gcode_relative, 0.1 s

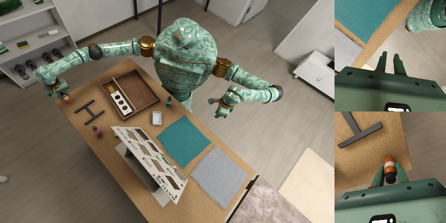R 534 -640 864, 0 -1 -100, 79 -61 0, 31. L 399 284 958, -1 0 -100, -100 1 1, 20. Base. Camera 891 41 1745, -47 -4 -88, -28 96 10

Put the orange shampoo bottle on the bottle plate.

T1 G91 G1 X0.0 Y0.0 Z6.0 A0.0 B0.0 C0.0 S25.1
